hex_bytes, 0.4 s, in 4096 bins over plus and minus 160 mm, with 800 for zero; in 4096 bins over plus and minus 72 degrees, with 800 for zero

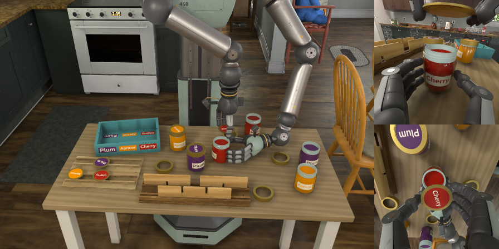R 141 752 1115, -1 100 3, -10 -3 100, 62, tips 0 -40 145, 23 38 147, 0 39 147, -23 38 147. L 150 858 1111, -96 8 -26, -26 -1 96, 60, tips 0 44 145, 23 -34 147, 0 -34 147, -23 -33 147. Base. Camera 1703, -1 55 84, 100 2 0

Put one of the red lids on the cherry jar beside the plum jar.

7877F08B57FE8017A187B800800800800800800800800800800800800801801805800800800A548008008008008008008008008008007F4800800800800
